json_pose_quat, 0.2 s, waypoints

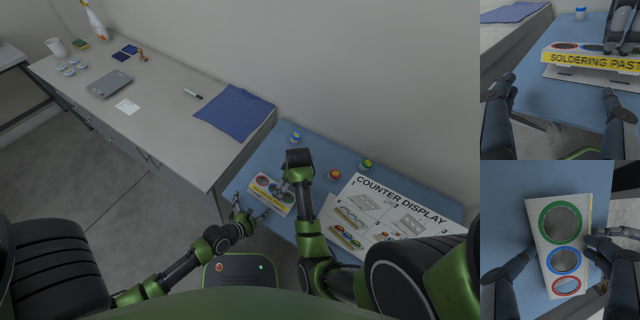R 417 -177 44, -31 23 -92, -73 56 39, 71, tips 0 -45 145, 12 43 145, -12 43 145. L 364 -48 30, 84 -27 -46, -39 -90 -18, 126, tips 0 76 145, 12 -74 147, -12 -74 147. Base. Camera 99 0 830, 51 0 -86, 0 -100 0
{"right": {"position": [0.417, -0.177, 0.044], "rotation": [0.089, 0.435, -0.878, -0.177], "gripper": 0.071, "thumb": [0.000, -0.045, 0.145], "index": [0.012, 0.043, 0.145], "middle": [-0.012, 0.043, 0.145]}, "left": {"position": [0.364, -0.048, 0.030], "rotation": [0.029, 0.827, -0.218, 0.518], "gripper": 0.126, "thumb": [0.000, 0.076, 0.145], "index": [0.012, -0.074, 0.147], "middle": [-0.012, -0.074, 0.147]}, "base": [0.000, 0.000, 0.000]}

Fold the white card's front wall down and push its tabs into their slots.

{"right": {"position": [0.425, -0.185, 0.055], "rotation": [0.092, 0.435, -0.877, -0.185], "gripper": 0.070, "thumb": [0.000, -0.044, 0.145], "index": [0.012, 0.043, 0.146], "middle": [-0.012, 0.043, 0.146]}, "left": {"position": [0.388, -0.070, 0.030], "rotation": [0.029, 0.828, -0.218, 0.516], "gripper": 0.125}}
